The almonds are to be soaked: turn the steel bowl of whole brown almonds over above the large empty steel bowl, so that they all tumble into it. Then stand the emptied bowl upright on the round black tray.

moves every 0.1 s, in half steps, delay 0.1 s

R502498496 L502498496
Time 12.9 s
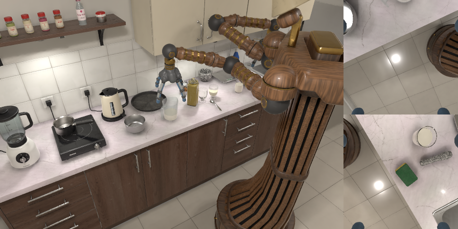C536 R667709711485598513568501573195t500390679i609500679m500609679r391500679e576630692 L494707599499599514566490575195t500610679i610500679m500390679r390500679e590672614

R502502496 L502502496
R502508496e494514498 L502508496e496510500
R502518498e494524496 L502518498e496520500
R502526498e494534496 L500528498e496530500
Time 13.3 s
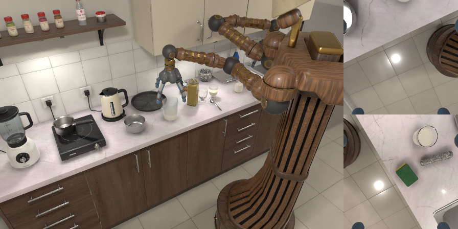C536 R667711711485598513568501573195t500390679i609500679m500609679r391500679e576632692 L495709599499599514566490575195t500610679i610500679m500390679r390500679e590674614

R500534496e494542496 L500536498e496538500
R500544496e494548498 L502542496e498544500
R502552496e496552502 L502550496e500550500
R502544498e496548500 L502546496e498546500
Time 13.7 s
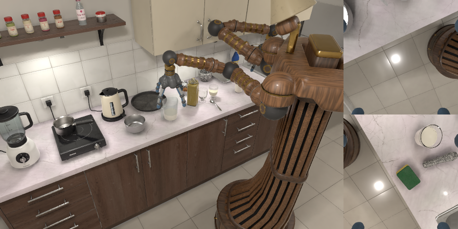C536 R667723711485598513568501573195t500390679i609500679m500609679r391500679e575642693 L494721599499599514566490575195t500610679i610500679m500390679r390500679e590684614

R502536498e494544498 L502538496e498540500
R502532496e494540496 L502534496e498536500
R502532496e496540496 L502532496e496536500
R502536496e496544496 L502536496e496538500
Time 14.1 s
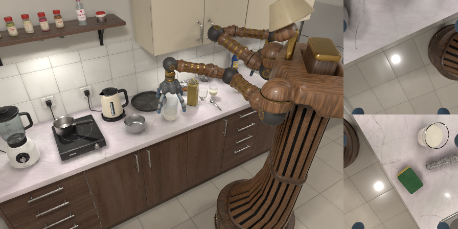C536 R667730711485598513568501573195t500390679i609500679m500609679r391500679e576650693 L495728599499599514566490575195t500610679i610500679m500390679r390500679e590692614

R502540498e494546498 L500540498e496542500
R502538498e494544498 L500538498e496540500
R502534498e494542496 L502534496e498538500
R502538496e494544496 L502538496e498542500
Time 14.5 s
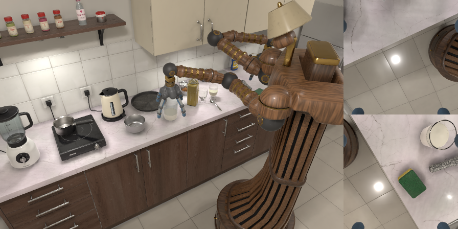C536 R667738711485598513568501573195t500390679i609500679m500609679r391500679e576659693 L494737599499599514566490575195t500610679i610500679m500390679r390500679e590701614

R502540496e494548498 L502542498e498544500
R500540496e494548498 L502542498e498544500
R500538498e494544498 L502538496e498540500
R502534498e496540498 L500534496e496536500
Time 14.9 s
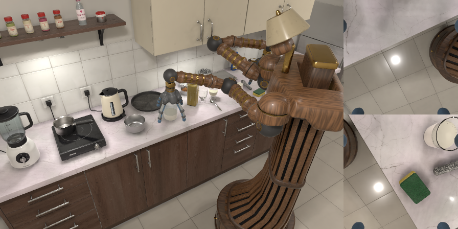C536 R667749711485598513568501573195t500390679i609500679m500609679r391500679e575668693 L495747599499599514566490575195t500610679i610500679m500390679r390500679e590710614

R502534496e496540498 L500534496e496536500
R502532496e496540496 L502532496e498536500
R502536498e496542496 L502536498e498538500
R502538498e496546496 L502538498e498542500
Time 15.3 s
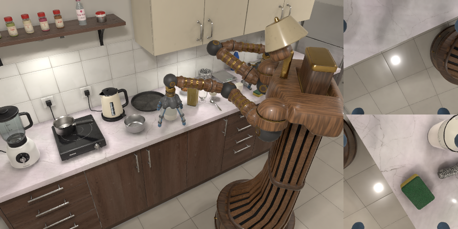C536 R667756711485598513568501573195t500390679i609500679m500609679r391500679e576676693 L494754599499599514566490575195t500610679i610500679m500390679r390500679e590718614

R502540498e494548498 L502540498e498544500
R500540496e494546498 L502540496e498542500
R500536496e496542498 L502538496e498540500
R502530498e496538496 L500530498e496534500
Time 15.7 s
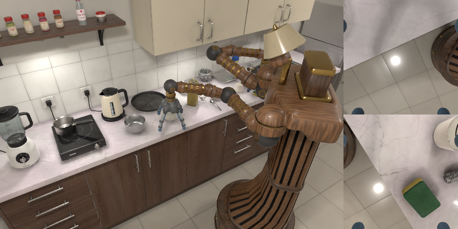C536 R667765711485598513568501573195t500390679i609500679m500609679r391500679e575686693 L495763599499599514566490575195t500610679i610500679m500390679r390500679e590728614

R502522498e496534494 L500522498e496528500
R502512496e496522494 L502510496e496518500
Re496510496 L502502496
hold
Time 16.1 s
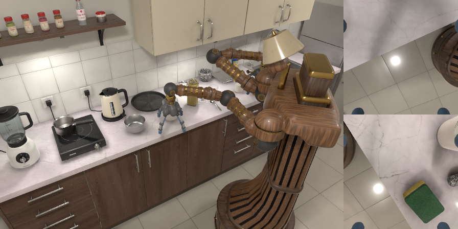C536 R667768711485598513568501573195t500390679i609500679m500609679r391500679e576690692 L494766599499599514566490575195t500610679i610500679m500390679r390500679e590731614

hold
hold
hold
R474490504500504502500 L471492460500494500500
R443480512502508506500 L441486422500486500500e449404480
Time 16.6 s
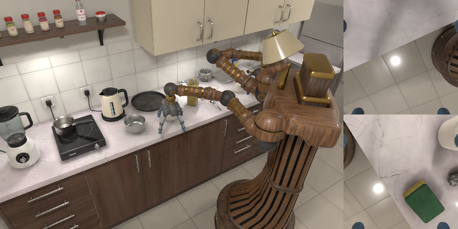C536 R665768712484598513569502572195t500390679i609500679m500609679r391500679e573690690 L492766596499599513564491576195t500610679i610500679m500390679r390500679e587731613

R417472514503512508500 L427486401502482500500e446350470
R409468518503514510500 L427480395502484500500e437376459
R406466521503514510500 L430478391500482502500e417440452
R404466525503514512500 L430480387498480502500e411478450
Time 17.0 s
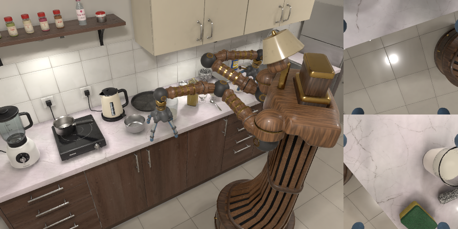C536 R642760717479596517577505564195t500390679i609500679m500609679r391500679e561692673 L473762571497599514552489585195t500610679i610500679m500390679r390500679e571707605

R404466527503516514500 L430480383498480502500e408490443
R404466525505516516500 L433480377498482502500e406490435
R406464523507514517500 L435478371500480502500e405492427
R406462525507512519500 L439478367500478502500e409492421
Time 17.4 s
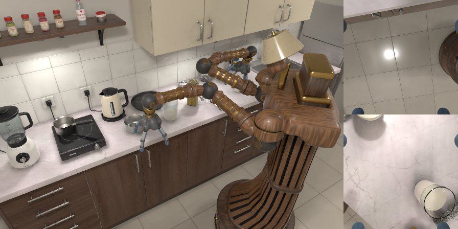C536 R623753723473594522583511555195t500390679i609500679m500609679r391500679e553694657 L459758547496599513540490591195t500610679i610500679m500390679r390500679e551704591

R406462525507512521500 L441478366500478502500e412492414
R408464526507512521500 L446478364500480502500e418490408
R406466525509510521500 L450478362500480502500e423492402
R404468525509508521500 L454478360500478502500e429494397
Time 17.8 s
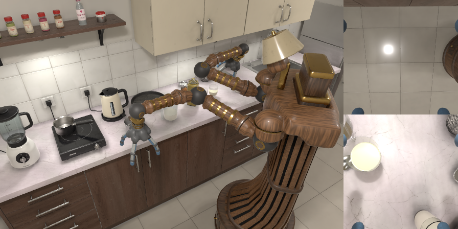C536 R601746730462588529585521548195t500390679i609500679m500609679r391500679e549694643 L446753517494599512525490596195t500610679i610500679m500390679r390500679e532701571

R402470523506506523500 L458478359500478502500e437494393
R402472521506502523500 L462478359500480502500e442498388
R402478521506500523500 L468478361500480502500e450498386
R400484521506498525500 L474480364500478504500e460496389
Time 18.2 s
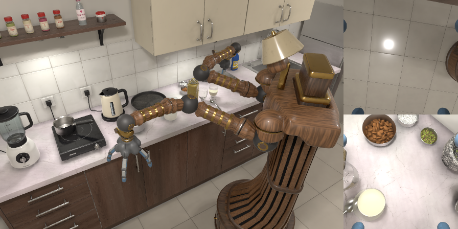C536 R578740735450580533582532547195t500390679i609500679m500609679r391500679e548694633 L437749486493599511509490599195t500610679i610500679m500390679r390500679e519699546

R400492521504494524500 L479478368500480504500e468496387
R400498521502492524500 L483478372500480502500e474494382
R402508521502490524500 L487478375500480502500e482496382
R404518521502488526500 L493480379498482502500e488500387
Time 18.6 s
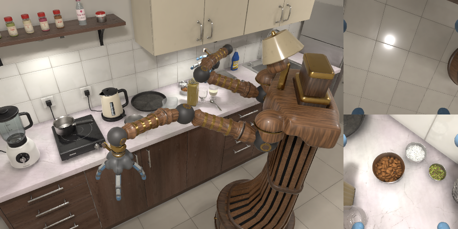C536 R551740740433568530571547552195t500390679i609500679m500609679r391500679e548693629 L432744453491599509491490599195t500610679i610500679m500390679r390500679e513697519

R412534520500484526500 L496482385498482502500e494500387
R426544519498482526500 L498480394500482504500e502500390
R455542515499486520500 L501480400500484504500e508500392
R479534511499490514500 L506482412500486502500e513502401
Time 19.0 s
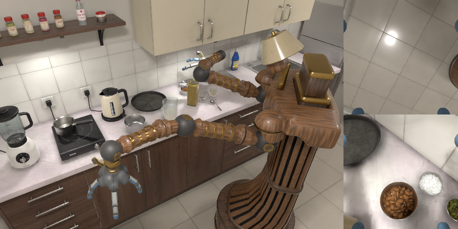C536 R536748742420557520557558559195t500390679i609500679m500609679r391500679e548695635 L431740429489599508479490597195t500610679i610500679m500390679r390500679e513696494

R494518506 L506490448500492502500e508502438
L503496486
R504502504500500502500
hold
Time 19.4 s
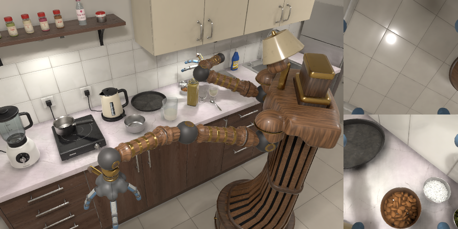C536 R536749742419555519554559560195t500390679i609500679m500609679r391500679e548695638 L431739425489599508477490597195t500610679i610500679m500390679r390500679e514696487

R504500504
hold
hold
R506498502 L506496500
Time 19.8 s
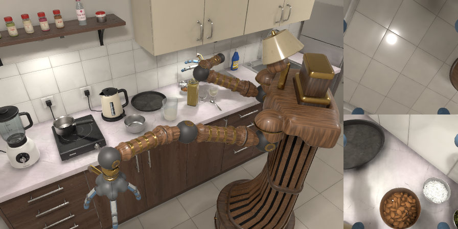C536 R536749743419555519554559560195t500390679i609500679m500609679r391500679e548695638 L431739425489599508477490597195t500610679i610500679m500390679r390500679e514696487

hold
R506500502 L506496504
hold
hold
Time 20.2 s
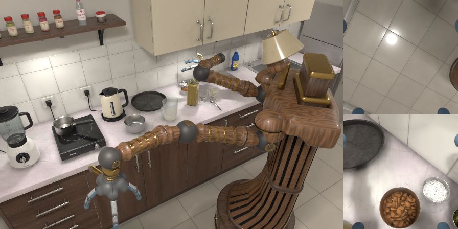C536 R536749743419555519554559560195t500390679i609500679m500609679r391500679e548695638 L431739425488599508477490597195t500610679i610500679m500390679r390500679e514696488

hold
R488524503
R474552504
R464568505
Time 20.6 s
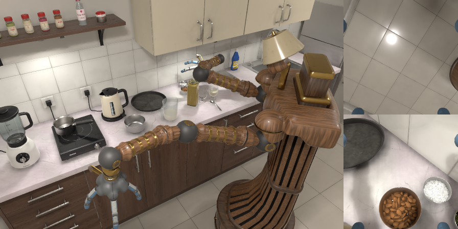C536 R533755743419555519554559560195t500390679i609500679m500609679r391500679e547699638 L431739425488599507477490597195t500610679i610500679m500390679r390500679e514696488

R459574507e488544493
R463570507502500500500e490540495 L504496502
R473560506
R484542505
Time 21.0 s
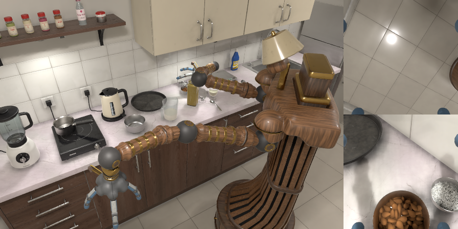C536 R525770745419555519554559560195t500390679i609500679m500609679r391500679e545707638 L431739425489599507477490597195t500610679i610500679m500390679r390500679e514696488

R492528505
R496512504
hold
hold
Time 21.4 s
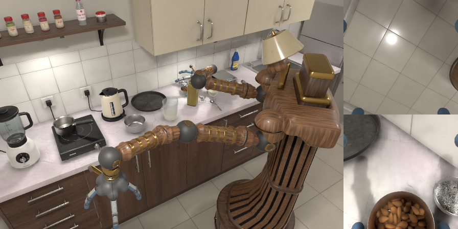C536 R523774745419555519554559560195t500390679i609500679m500609679r391500679e544710638 L431739425489599507477490597195t500610679i610500679m500390679r390500679e514696488

hold
Rt500505501i493500502m500493502r507500502
Rt500530508i480500505m500480505r520500505
Rt500531508i480500505m500480505r520500505
Rt500531506i480500504m500480504r520500504
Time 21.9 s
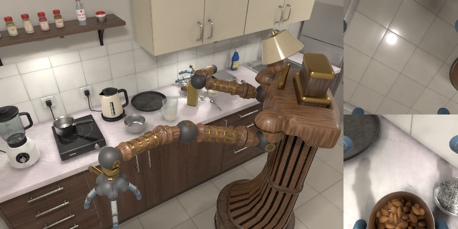C536 R523774745419555519554559560161t500414686i594500683m500594683r406500683e544710638 L431739425489599507477490597195t500610679i610500679m500390679r390500679e514696488

Rt500531502i480500503m500480503r520500503
R504500500t500531500i481500502m500480502r520500502
Rt500531497i482500501m499480501r520501501
Rt500527496i484500501m496480501r519503501
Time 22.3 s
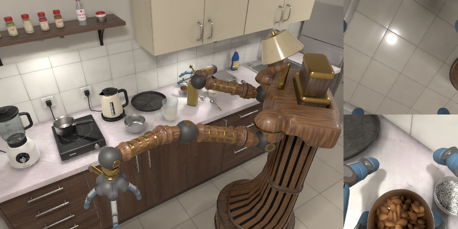C536 R523774745419555519554559560110t500451687i572500686m504581685r419496685e544710638 L431739425489599507477490597195t500610679i610500679m500390679r390500679e514696488

Rt500525495i485500501m493483501r515506501
Rt500522495i486500501m491486501r513508501
Rt500518495i486500500
Ri485500499r514509500
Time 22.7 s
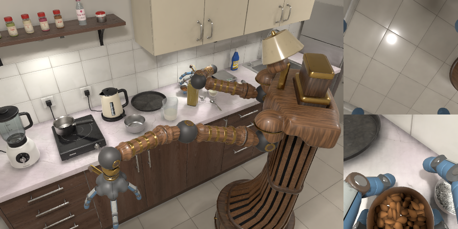C536 R523774745419555519554559560078t500481681i555500687m505579686r420494686e544710638 L431739425489599507477490597195t500610679i610500679m500390679r390500679e514696488

R502494502
R496474504498502498500
R486450503498504494500
R460434501497506490500e503464460
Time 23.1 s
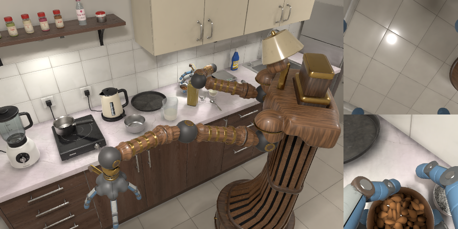C536 R521768746420557520556558559074t500486679i545500686m505579686r421494685e544707636 L431739425489599507477490597195t500610679i610500679m500390679r390500679e514696488

R432430495497508488500e504464450
R419438486499510490500e502476440
R414448474500508496500e502484440
R415458460500506500500
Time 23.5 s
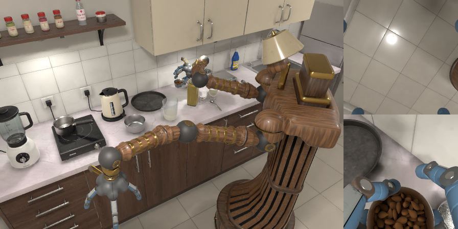C536 R504755743426562524563555554074t500486679i544500686m505579686r421494685e545700624 L431739425489599507477490597195t500610679i610500679m500390679r390500679e514696488

R417464450500506500500
R422472440500506502500
R427476433500506502500
R433482425e509506424
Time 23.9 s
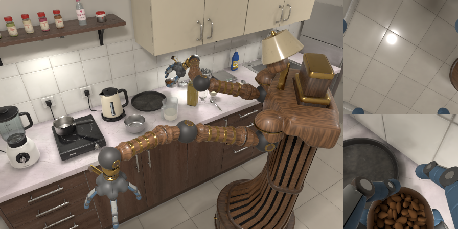C536 R484749728427562527566556551074t500486679i544500686m505579686r421494685e546700608 L431739425488599507477490597195t500610679i610500679m500390679r390500679e514696488

R435486421502502500500e513502427
R440488420502504500500e515506429
R444490416e515512431
R448492414500500498500e517512435
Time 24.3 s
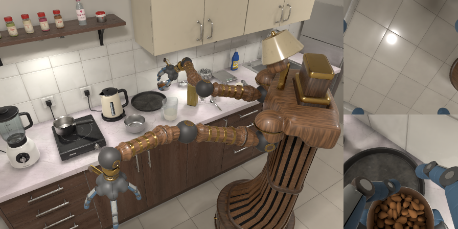C536 R471747712427562529567555550074t500486679i544500686m505579686r421494685e550700591 L431739425489599507477490597195t500610679i610500679m500390679r390500679e514696488

R448494412502498496500e518512439
R450498410504498494500e518516441
R452498408505496492500e518516447
R454498409505494490500e517516453
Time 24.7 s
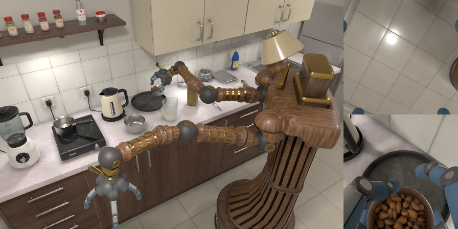C536 R459746691430565529568551553074t500486679i544500686m505579686r421494685e554702577 L431739425489599507477490597195t500610679i610500679m500390679r390500679e514696488

R456500409505494490500e517518457
R458502407505492490500e515522461
R458504407507490490500e515520465
R460504407507490488500e512520471
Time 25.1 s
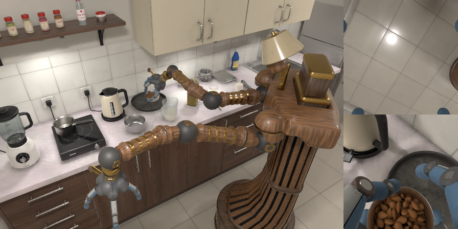C536 R449747671433569528569543559074t500486679i544500686m505579686r421494685e559706567 L431739425489599507477490597195t500610679i610500679m500390679r390500679e514696488

R462506407507490488500e510522475
R462508407509486489500e507520480
R462510407511484487500e505524484
R464510411511484487500e503522490
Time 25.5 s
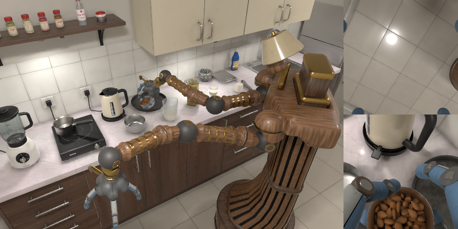C536 R439750647438574527566530569074t500486679i544500686m505579686r421494685e561710561 L431739425489599507477490597195t500610679i610500679m500390679r390500679e514696488

R470512420511484487500e498522496
R478510440509486489500e496520502
R487506461507488492500e494512506
R497502484
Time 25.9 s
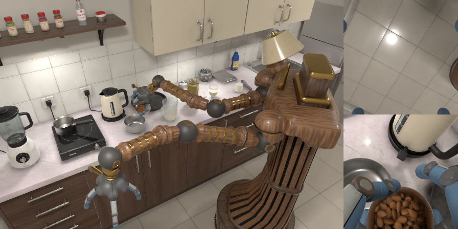C536 R434753635441577526561520577074t500486679i544500686m505579686r421494685e562713559 L431739425489599508477490597195t500610679i610500679m500390679r390500679e514696489

R502498496
hold
hold
hold
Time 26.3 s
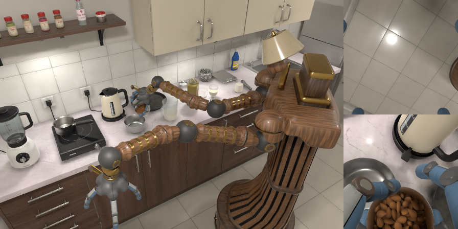C536 R433753634441576526560520577074t500486679i544500686m505579686r421494685e562713559 L431739425489599507477490597195t500610679i610500679m500390679r390500679e514695489

hold
hold
hold
hold
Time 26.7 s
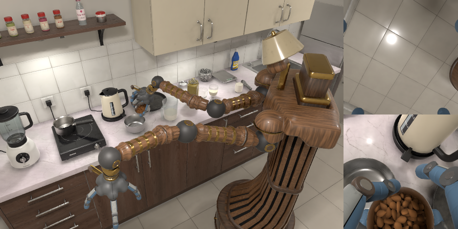C536 R433753634441577526560521577074t500486679i544500686m505579686r421494685e562713559 L431739425489599508477490597195t500610679i610500679m500390679r390500679e514695489

hold
hold
hold
hold
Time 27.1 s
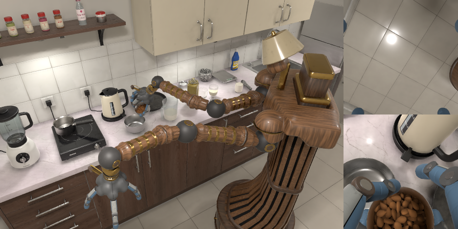C536 R433753634441577526560521577074t500486679i544500686m505579686r421494685e562713559 L431739425489599508477490597195t500610679i610500679m500390679r390500679e514695489

hold
hold
hold
hold
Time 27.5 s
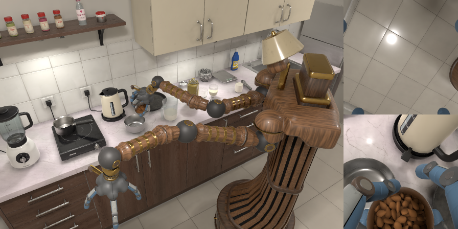C536 R433753634441576526560521577074t500486679i544500686m505579686r421494685e562713559 L431739425489599508477490597195t500610679i610500679m500390679r390500679e514695489

hold
hold
hold
hold
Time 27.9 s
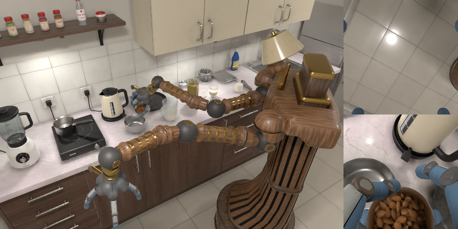C536 R433753634441576526560521577074t500486679i544500686m505579686r421494685e562713559 L431739425489599508477490597195t500610679i610500679m500390679r390500679e514695489

hold
hold
hold
hold
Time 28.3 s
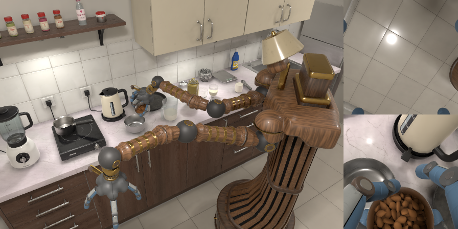C536 R433753634441577526560521577074t500486679i544500686m505579686r421494685e562713559 L431739425489599508477490597195t500610679i610500679m500390679r390500679e514695489

hold
hold
hold
hold
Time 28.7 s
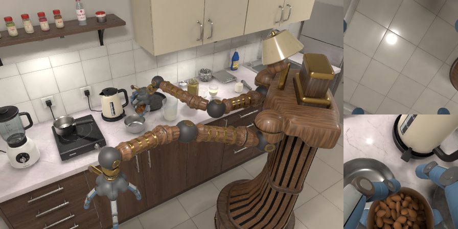C536 R433753634441576526560521577074t500486679i544500686m505579686r421494685e562713559 L431739425489599508477490597195t500610679i610500679m500390679r390500679e514695489

R502496502502498498500
R496498498511492489500
R489500491519486481500
R483502487528480478500
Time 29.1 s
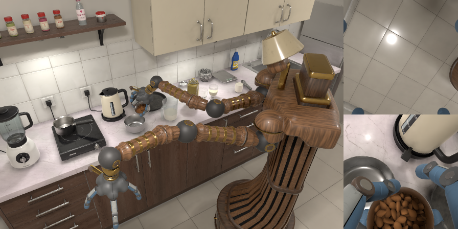C536 R432753633445579528557510582074t500486679i544500686m505579686r421494685e560714561 L431739425488599507477490597195t500610679i610500679m500390679r390500679e514695489

R483502485532476476500
R485506479532476476500
R485508479532476478500e484522525
R487510479533476480500e487522519
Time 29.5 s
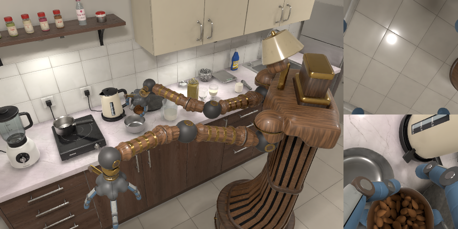C536 R428755630454580539540480589074t500486679i544500686m505579686r421494685e557719566 L431739425489599507477490597195t500610679i610500679m500390679r390500679e514695489

R490512477535476482500
R492514477537478483500
R493514479539480485500
R495516484539482487500
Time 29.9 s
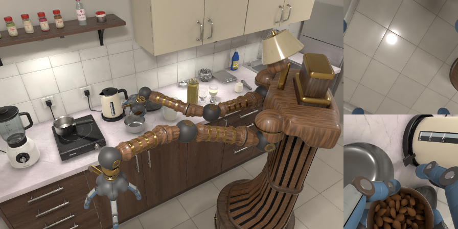C536 R425758625457573553520450584074t500486679i544500686m505579686r421494685e557727566 L431739425489599507477490597195t500610679i610500679m500390679r390500679e514695489

R497516484539484487500
R501512486537488489500e502542504
R503510488535490492500e502538500
R501508490533490492500
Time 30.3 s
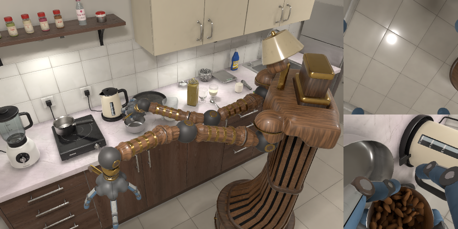C536 R424761622456560567507428569073t500486679i544500686m505579686r421493685e558737564 L431739425489599507477490597195t500610679i610500679m500390679r390500679e514696489

R503508492531492492500
R504508496528496494500
R502510494528496494500
R502508494528496494500
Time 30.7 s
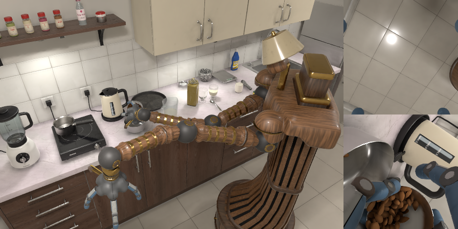C536 R423764620456544578498413549073t500486679i544500686m505578686r421493685e559745564 L431739425489599507477490597195t500610679i610500679m500390679r390500679e514695489

R502506494528496494500
R504502494528496496500
R504498494530496496500
R504494496530496494500
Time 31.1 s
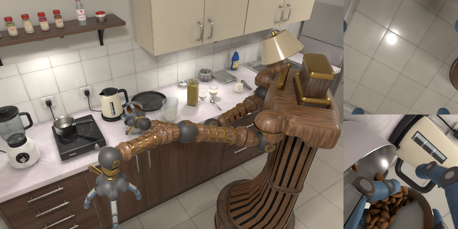C536 R423764619455530584494405531073t500486679i544500686m505578686r421493685e559753566 L431739425489599508477490597195t500610679i610500679m500390679r390500679e514696489

R504494496528498494500
R502490496528498496500e488510523
R502490494530498496500e488510525
R503486492534498494500e486512531
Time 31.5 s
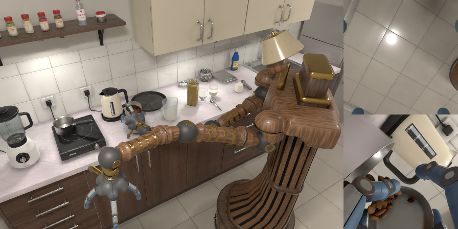C536 R423762618455513588489401509073t500486679i544500686m505579686r421493685e559758568 L431739425489599508477490597195t500610679i610500679m500390679r390500679e514696489

R505488492536500495500e483510537
R504488494532500496500
R504486496524500496500
R504490498514500497500
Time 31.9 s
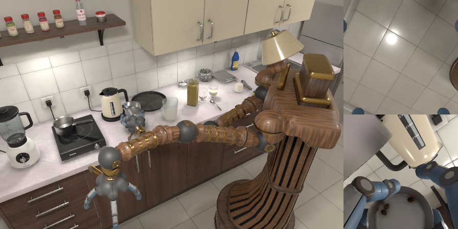C536 R422759615455494589485402485073t500486679i544500686m505579686r421493685e558761573 L431739425489599507477490597195t500610679i610500679m500390679r390500679e514696489

R506496502
hold
hold
hold
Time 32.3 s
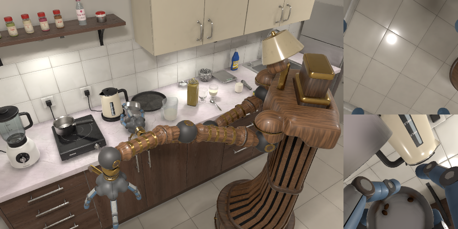C536 R422759615455492589485403483073t500486679i544500686m505579686r421493685e558761573 L431739425489599508477490597195t500610679i610500679m500390679r390500679e514696489

hold
R508496505
R508494505
hold
